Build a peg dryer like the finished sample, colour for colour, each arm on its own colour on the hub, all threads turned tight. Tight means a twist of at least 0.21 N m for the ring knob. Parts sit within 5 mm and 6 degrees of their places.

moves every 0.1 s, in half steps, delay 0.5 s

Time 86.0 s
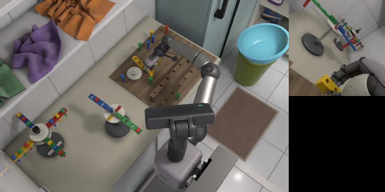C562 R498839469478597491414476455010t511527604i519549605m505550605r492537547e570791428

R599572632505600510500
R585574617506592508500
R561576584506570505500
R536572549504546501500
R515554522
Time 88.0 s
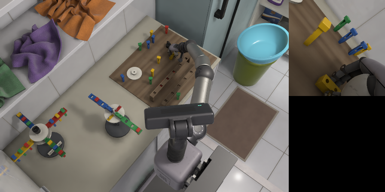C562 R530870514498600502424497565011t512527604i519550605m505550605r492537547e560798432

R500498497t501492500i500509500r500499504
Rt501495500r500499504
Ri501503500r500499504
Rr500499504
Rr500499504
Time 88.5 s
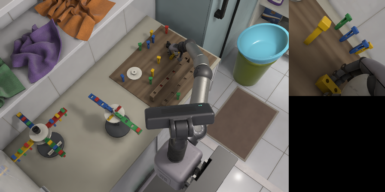C562 R530870514498600502424498565021t511522605i519555606m505556606r492536547e559798432

hold
R500492497
R500484497
R500468497
R500450497
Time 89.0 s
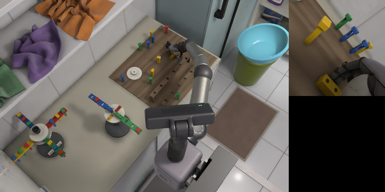C562 R530870514498600502424498565032t512517604i520562606m505561606r492534554e559798432

R500452497
hold
hold
R500492497
hold
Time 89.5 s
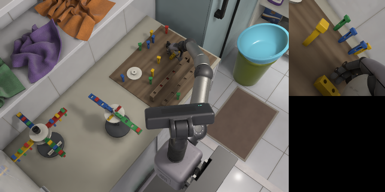C562 R530866514498600502424497565032t512517604i520562606m505561606r492534555e560796432

hold
R501498499497500497500t501502500i500498500m500498500
R500500500496498496500t501504499i500497499m500498499
Rt501509499i499495499m500495499r500500498
Rt500501500i500499500m500499500r500499500
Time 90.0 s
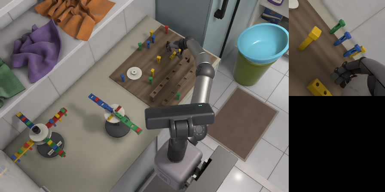C562 R530862514498600502424497565032t512517604i520562606m505561606r492534555e561793431

Rm500501500r500500501
Rr500500501
Rm500501500
hold
R500500497
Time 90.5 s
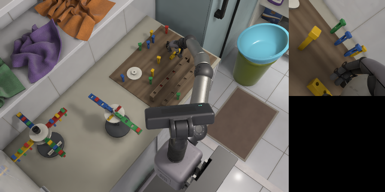C562 R530863514500600500423500564023t513523604i520558605m505558605r492534554e559794432

R501514499
R501530499
R501538499
R501536499t500504500i500496500m500496500
R500524497t500505500i500495500m500495500
R500514497i500495500m500495500
Rt500504500i500494500m500495500
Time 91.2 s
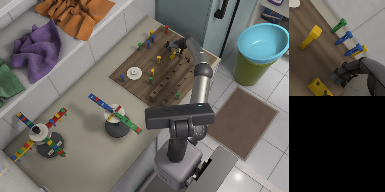C562 R530864514500600500423500564027t513519604i520559605m505560605r492534555e558795432

Rt500503500i500495500m500495500
Rt500503500i500494500m500495500
Rt500499500i500499500m500495500
Rt500505499i499497499m500498499
Rt502516495i498493497m500495497r500500498
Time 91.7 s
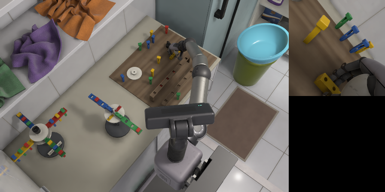C562 R530870515500600500423500564017t513524604i520554606m505554605r492534555e557799433

R499492499501498499500t503526490i498489496m499491495
R499462499501496499500t503527489i498488495m499489494r500500497
R494426492501488499500i498486495m499488494
R477392466500464500500r500500498
R456376432500436500500r500500498
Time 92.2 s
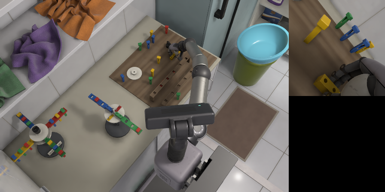C562 R530870515500600500423500564012t513525604i520550605m505550605r492534555e557799433

R431382395500414500500r500500498
R413398371501402499500
R401414354501396499500r500500498
R396422347501394499500
R396424344500394500500
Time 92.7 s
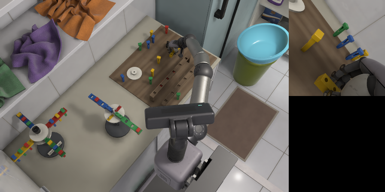C562 R528857511500600500415500552010t513527604i520549606m504550605r492534551e560791431

R395424343500394500500r500501498
R395426343500396500500
R395426343500396500500
R395428343500396500500
R393428342497394500500r500501499
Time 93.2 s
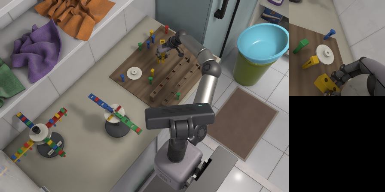C562 R510840486501600502401501489010t513527604i520549606m504550605r492534549e566780427

R392428343497394500500
R392428343497394500500
R393430344499396501500
R395430343499396501500
R396430344499396501500
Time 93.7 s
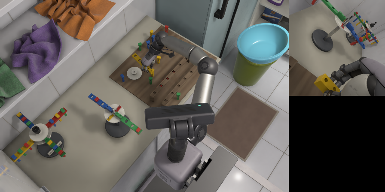C562 R490826457499600503430502428010t512527604i520549606m504550605r492535547e557770425

R395428346499396501500
R395430346499396501500
R395436346499396501500
R401472351499396501500
R410518365497400500500
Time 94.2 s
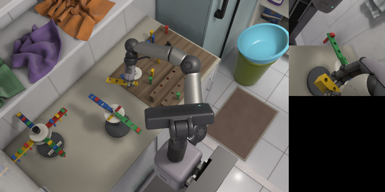C562 R469812427498600502493501400010t512527604i520549606m504550605r492536546e535762421

R435574402497420500500
R464612442497444500500
R486618474499468501500
R500602492
R503568497
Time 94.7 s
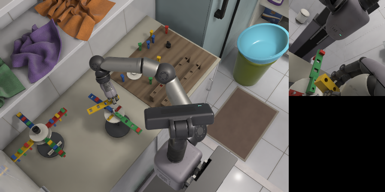C562 R449803399497600500558501419010t512527604i520549606m504550605r492536546e507760407

R501536499
hold
hold
hold
hold
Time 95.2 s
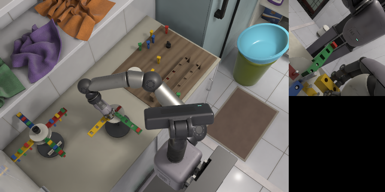C562 R445823392497600498577501436010t512527604i520549606m504550605r492536546e498767405

hold
R500466497500502500500
R503432500500508500500i497486494m500489495
R513396518497532497500
R533388541496560496500
R557424580493582493500
R578476610493592493500
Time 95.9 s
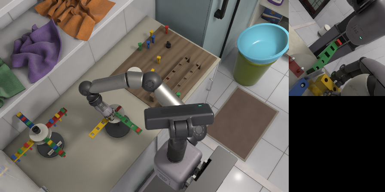C562 R445825392497600498577501436010t512527604i520549606m504550605r492536546e498768406

R593524629490596493500
R599550638490598496500
R603560639489598498500
R603564639489598498500
R603566636490598499500
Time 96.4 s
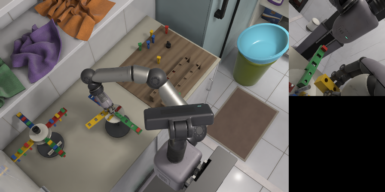C562 R449808399498600496554498416010t512527604i520549605m504550605r492536546e510762411

R603568636489598500500
R603566636490598502500
R603566639490598505500
R603566639490598505500
R602566637492598506500
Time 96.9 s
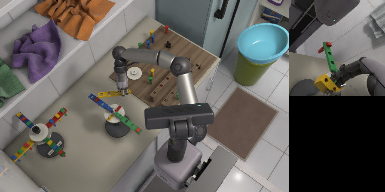C562 R468818426496599491492490401010t512527604i520549605m504550605r492536546e537767425

R603568636495598506500
R603568636496598507500
R603568636496598507500
R602566635496598510500
R600566636498598509500
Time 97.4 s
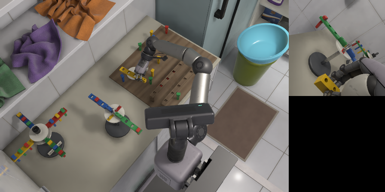C562 R488830453487598489434483427010t512527604i520549605m504550605r492536546e561778428

R600566636499598510500
R600566636502598510500
R600566633503598508500
R591570622505592507500
R579572606505584507500
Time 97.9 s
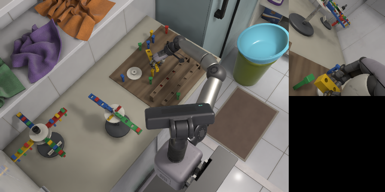C562 R507843480476597497404476483010t512527604i520549605m504550605r492536546e576791425

R554572574504562504500
R530568541504540501500
R511550518
R502528504503508500500
hold
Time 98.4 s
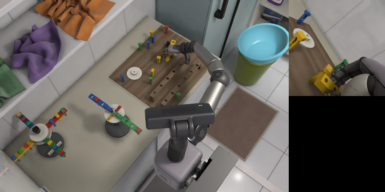C562 R526857506473595513415470543010t512527604i520549605m504550605r492536546e577799425

hold
hold
hold
R494504500479498473500i497485494
R490508505461500448500
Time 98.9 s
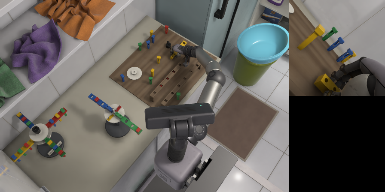C562 R531868514476595521427468561010t512527604i520549605m504550605r492536546e574802427

R489508506461500448500
R490504505474502463500t503520492i497489495m500491496
Rt501507498i498496499m500497499
Rt500499500i500501500m500501500
Rt500498500i500502500m500502500
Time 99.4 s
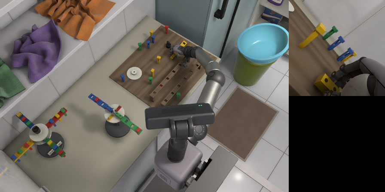C562 R531869514480597517425474561010t512527604i521549605m504550605r492536546e569799430

Rt500497500i501503500m500503500
Rt500497500i500504500m500504500
Rt501491500i500511500m500509500r500499504
Rt501494500i499510500r500499505
Rr500500506
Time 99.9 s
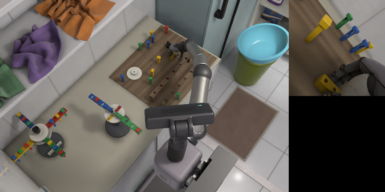C562 R531870514500600502423499564013t512525605i521550606m505551605r492536546e558797433

Ri499502500m501502500r500499505
Rr500499504
hold
hold
R500490497
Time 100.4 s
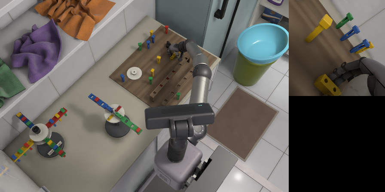C562 R531870514500600502423499564031t513517604i521561606m505560605r492535550e558797433

R500480497
R498462496
R498450496
R498456496
R500470497
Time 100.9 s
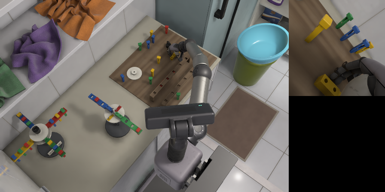C562 R531870514500600502423499564032t513517604i520562606m506561605r492534555e558797433

R500486497
hold
hold
hold
R500498497497492500500t500503500i500498500m500499500
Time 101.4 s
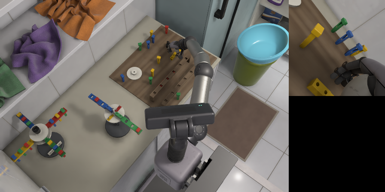C562 R531863514500600502423499564032t513517604i520562606m506561605r492534555e559792432

R500500497496486502500t500509499i500495499m500496499r500500499
Rt500503500i500497500m500498500r500500501
Rt500499500i500500499
Ri500502500r500500501
Rt500498500
hold
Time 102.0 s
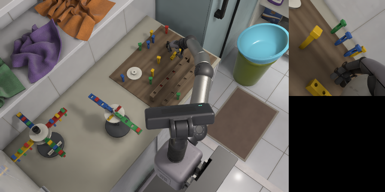C562 R531862514500600501421499562028t513519604i520560605m506560605r492534555e559793432

R500498497
R500500497
R503514497
R503530497499500499500
R503538497
R500536497t500504500i500496500m500496500
R500524497t500505500m500495500
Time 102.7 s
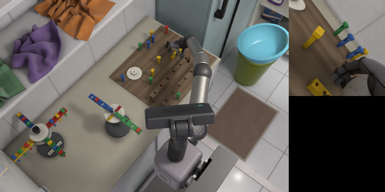C562 R531863514500600500419500559028t513519604i520560605m506559605r492534556e558795432

R500514497i500496500m500495500
Rt500504500i500496500m500495500
Rt500503500i500496500m500495500
Rt500503500i500495500m500495500
Rt500501500i500495500m500499500
